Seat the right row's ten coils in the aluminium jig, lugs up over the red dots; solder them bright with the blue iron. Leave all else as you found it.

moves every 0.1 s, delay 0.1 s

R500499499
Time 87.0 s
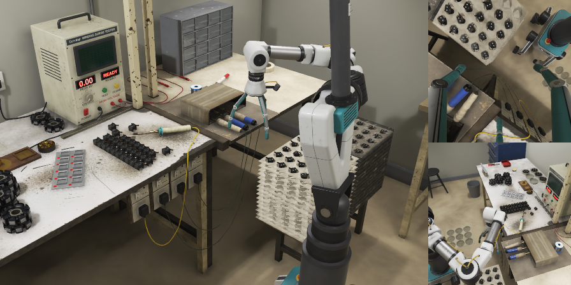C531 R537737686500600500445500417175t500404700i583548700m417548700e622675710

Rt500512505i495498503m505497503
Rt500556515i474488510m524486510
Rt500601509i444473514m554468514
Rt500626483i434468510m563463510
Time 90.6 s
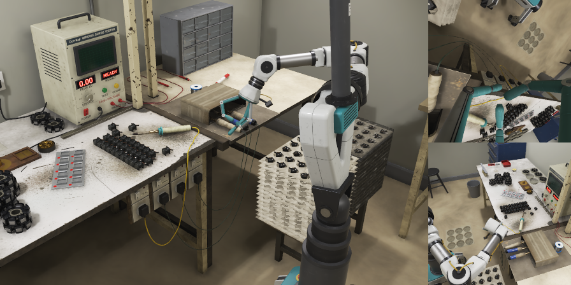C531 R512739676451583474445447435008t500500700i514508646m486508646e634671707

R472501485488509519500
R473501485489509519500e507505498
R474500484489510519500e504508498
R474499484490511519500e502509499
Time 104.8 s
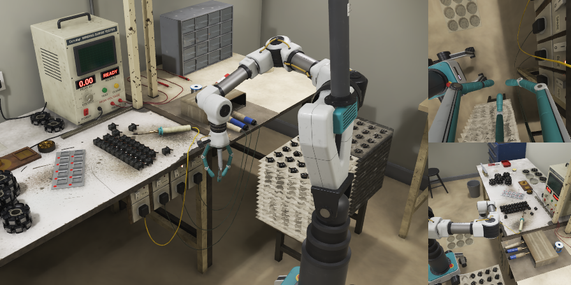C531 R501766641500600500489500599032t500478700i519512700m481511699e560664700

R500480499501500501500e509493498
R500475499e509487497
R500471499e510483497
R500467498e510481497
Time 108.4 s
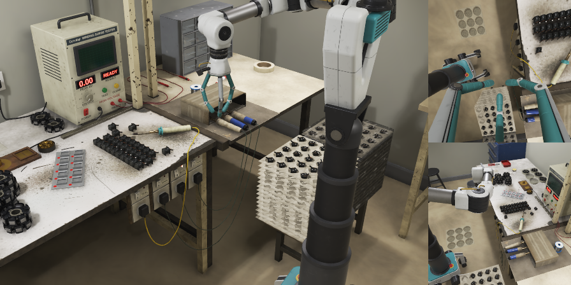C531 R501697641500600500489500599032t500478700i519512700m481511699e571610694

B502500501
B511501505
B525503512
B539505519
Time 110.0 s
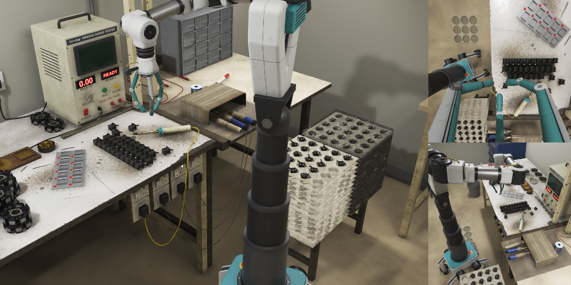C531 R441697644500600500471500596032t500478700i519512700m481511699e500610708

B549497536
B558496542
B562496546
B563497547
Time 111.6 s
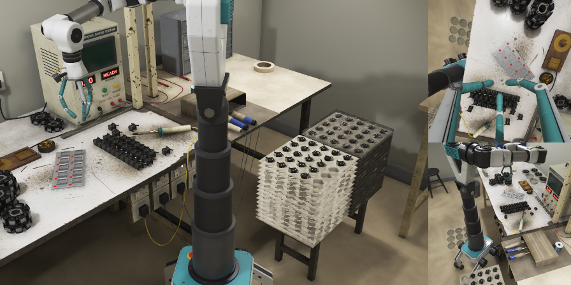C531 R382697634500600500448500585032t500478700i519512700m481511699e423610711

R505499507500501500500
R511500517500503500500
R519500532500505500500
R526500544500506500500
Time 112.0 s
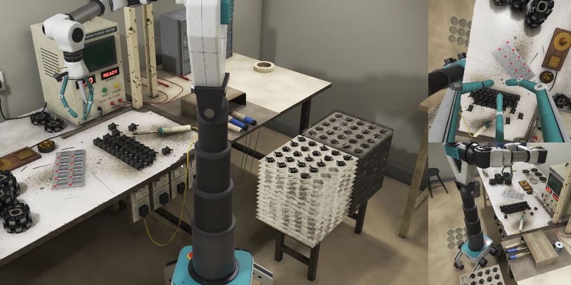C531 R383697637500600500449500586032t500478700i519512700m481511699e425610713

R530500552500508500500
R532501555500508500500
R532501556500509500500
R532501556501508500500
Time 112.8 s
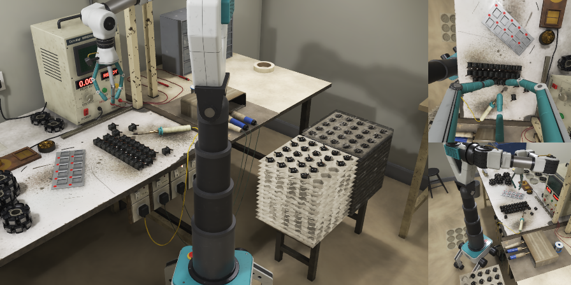C531 R403699673499600500466500594032t500478700i519512700m481511699e459607740

R531500555500508499500
R529500550500507500500
R524500541501506500500
R518500529501505500500
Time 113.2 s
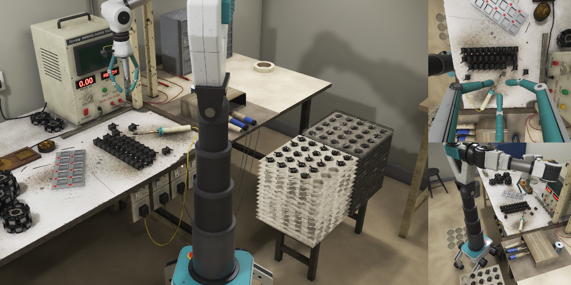C531 R414699692500600500475500597032t500478700i519512700m481511699e480604747

R510499515
R504499506
hold
hold
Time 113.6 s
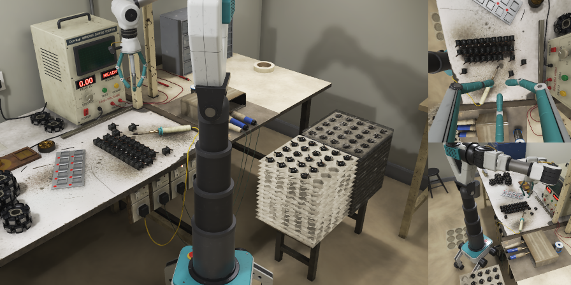C531 R419699700500600500479500598032t500478700i519512700m481511699e489603749

hold
hold
hold
hold
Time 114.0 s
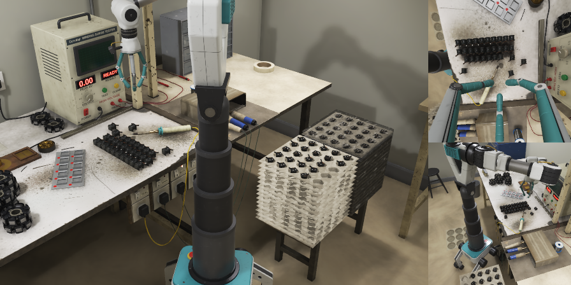C531 R419699700500600500479500598032t500478700i519512700m481511699e489603749

R501498498
hold
hold
R495508498500503500500
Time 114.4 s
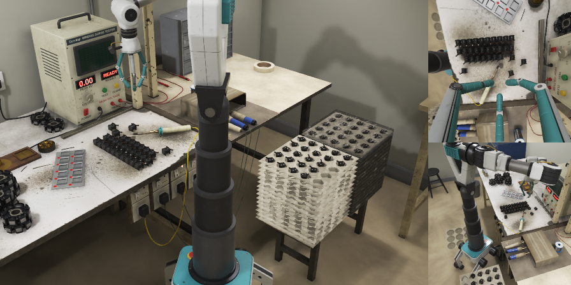C531 R419699700500600500479500598032t500478700i519512700m481511699e489603749

R489518499500507500500e487503498
R481531499500512500500
R474539500500516500500
R471546500500518500500
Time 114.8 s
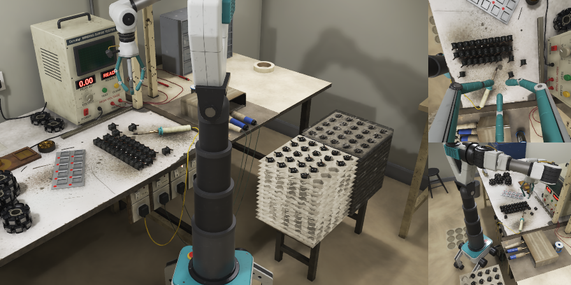C531 R416705700500600500486500599032t500478700i519512700m481511699e484604748

R469550500500519501500
R469551500500520501500
R469550500500520501500
R470547500501519501500e468524484
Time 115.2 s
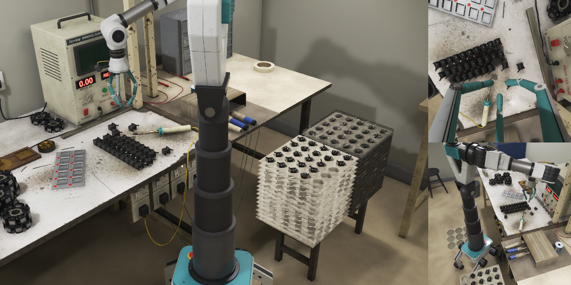C531 R405721701501600500508500600032t500478700i519512700m481511699e472611744

R472543500501517501500e470521484
R478534500501513501500
R485525500500510501500
R492513500
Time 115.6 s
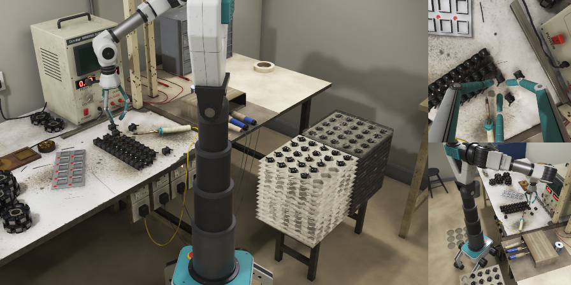C531 R395737701501600500528500596032t500478700i519512700m481511699e461619739

hold
hold
hold
hold
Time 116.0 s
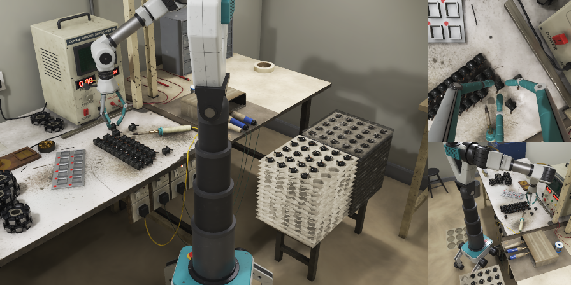C531 R393741701500600500533500594032t500478700i519512700m481511699e459621737

hold
hold
hold
hold
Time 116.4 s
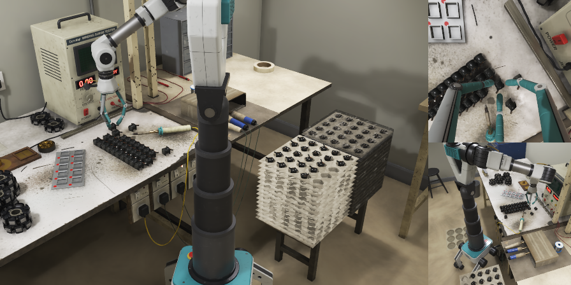C531 R393741701500600500533500595032t500478700i519512700m481511699e459621737

R503508502
R505517504
R506524504
R504522502
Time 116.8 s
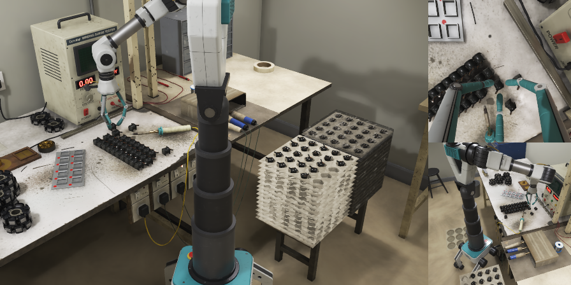C531 R393743702500600500533500594032t500478700i519512700m481511699e459622737

R503517502
R502510502t500503500i498498500m502499500
R502505502t500501500i496497500m504497500
R502502501i496497500
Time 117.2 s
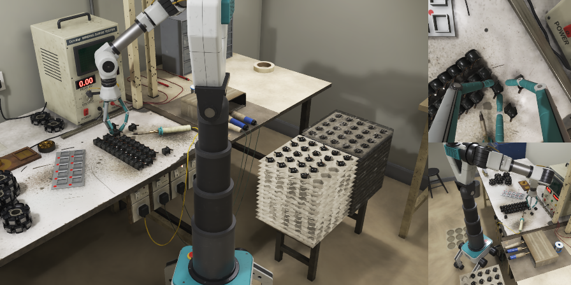C531 R394750704500600500533500595031t500479700i519511700m481511699e459625736

Rt500499500i495498500m499500500
Ri495498500m499500500
Ri495498500
Ri496497500
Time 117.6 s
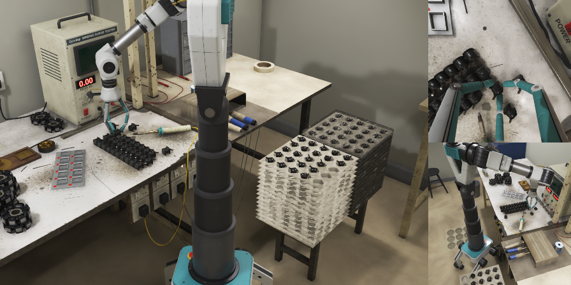C531 R395751704500600500533500595026t500478700i513508700m482511700e459625736

Ri496497500
Ri496497500
Ri495497500
Ri495497500
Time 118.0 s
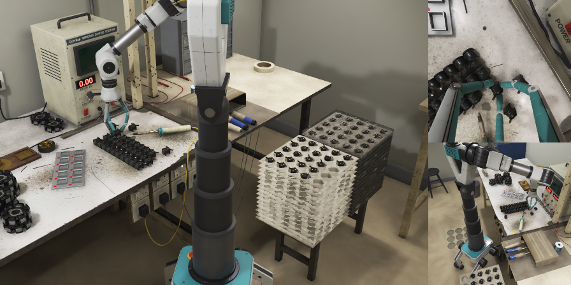C531 R395751704500600500533500595021t500478700i508504700m482510700e459625736

Rt500502499i498499499m503499499
Rt500507498i494497496m508496497
Rt500506499i496498497m507496498
Rt500505499i494497498m507495498
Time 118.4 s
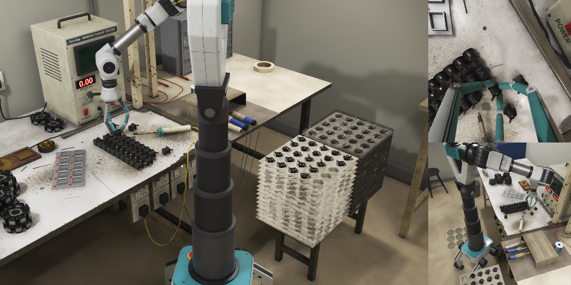C531 R395751704500600500533500595017t500480699i504502699m483510699e459625736

Rt500506498i494496497m508494497
Rt500507498i493496497m509493497
Ri493496497
R501497499i493496497
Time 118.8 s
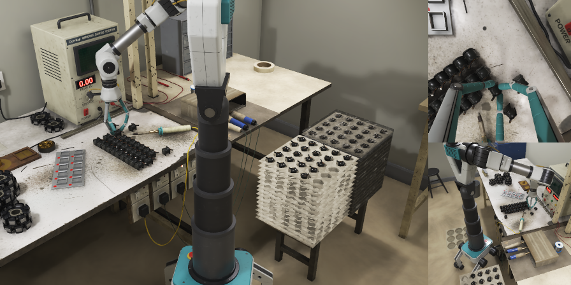C531 R394751704500600500533500595015t500481699i503502698m484510699e459625736

R501486499t500507498m510493497
R500474498500502500500i492496497
R495465492501510500500t500508498m510492497
R489466484502521501500
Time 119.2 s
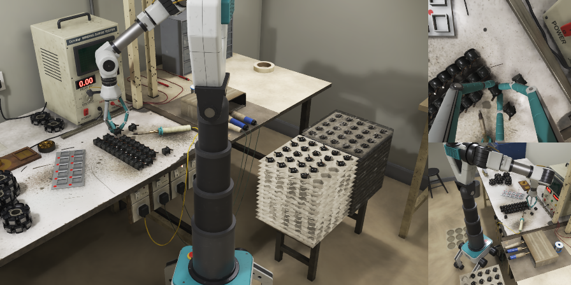C531 R394748704500600500533500594015t500481699i503502698m484510699e460624737

R481475476503532501500m510492496
R476487470504540501500i492495496
R472495467504544502500t500509497m511491495e467507479
R471498466505546502500i491495496m512491495
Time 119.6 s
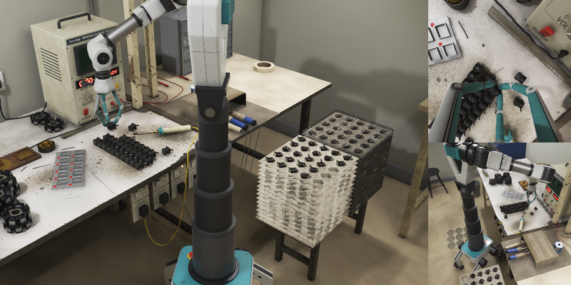C531 R389739698499600503561498579014t500481699i503502698m484510699e456622735

R471499467505547502500t500510497i490495496
R472499466505547502500m512490495
R472499467504547503500
R472498466504546503500
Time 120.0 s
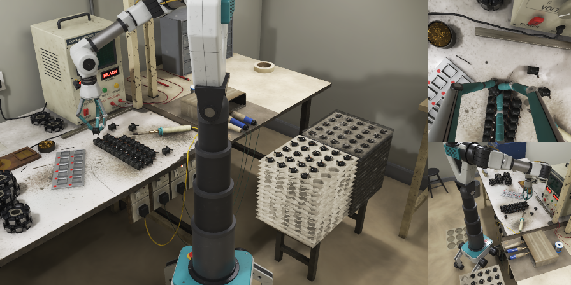C531 R379739687501600508593496536014t500481699i502501698m484510699e443625726

R472498467504546503500
R472499467505546503500
R471499467505547503500
R471499467505547503500
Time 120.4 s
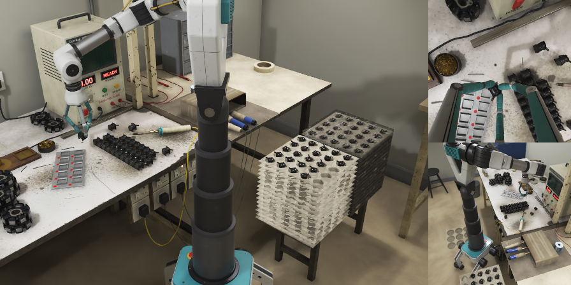C531 R369739677504599512598499482014t500481699i502501698m484510699e433629714

R472501468504545503500
R475504470504541502500
R482511478503530502500
R489516487502518501500
